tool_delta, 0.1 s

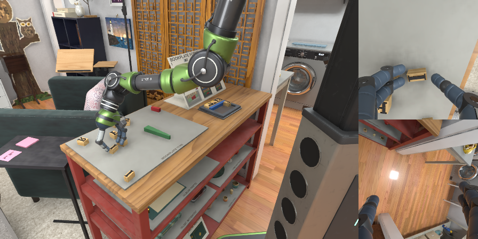R 687 305 930, 15 78 60, 18 -62 76, 126, tips 0 -75 146, 12 74 147, -12 74 147. L -255 479 677, 1 100 3, -59 3 -80, 42, tips 0 30 145, 12 -29 147, -12 -29 147. Base. Camera 527, 0 48 88, 100 0 0

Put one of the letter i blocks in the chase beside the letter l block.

R500500500500500500500i500500500m500500500 L500500512500500500492t500496500i500505500m500505500 B500500500
